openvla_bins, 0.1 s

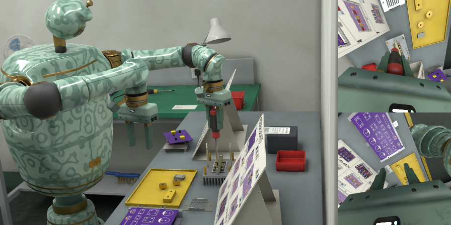R -83 90 1503, 8 95 29, -84 -10 54, 50. L 154 41 1705, 9 95 29, -71 -14 69, 29. Base. Camera 754, -8 -95 -29

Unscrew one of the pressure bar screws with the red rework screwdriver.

128 128 128 128 128 128 116 128 128 128 132 170 141 45 128 128 128
